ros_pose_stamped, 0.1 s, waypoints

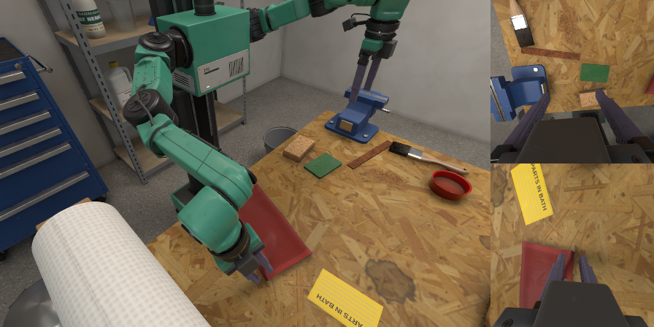R 608 -365 34, 23 29 -93, -25 -91 -34, 23. L 537 127 231, 0 0 -100, 0 -100 0, 80. Camera 743 -539 540, -52 52 -67, 72 69 -2
right_pose: {position: {x: 0.6081, y: -0.3655, z: 0.0344}, orientation: {x: -0.972, y: 0.144, z: -0.096, w: 0.161}}
right_gripper: {position: 0.0235}
left_pose: {position: {x: 0.5370, y: 0.1268, z: 0.2307}, orientation: {x: -1.000, y: 0.000, z: 0.001, w: 0.001}}
left_gripper: {position: 0.0800}

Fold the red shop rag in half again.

right_pose: {position: {x: 0.5832, y: -0.3604, z: 0.0626}, orientation: {x: -0.982, y: 0.075, z: -0.089, w: 0.146}}
right_gripper: {position: 0.0237}
left_pose: {position: {x: 0.5365, y: 0.1261, z: 0.2310}, orientation: {x: -1.000, y: 0.000, z: 0.000, w: 0.001}}
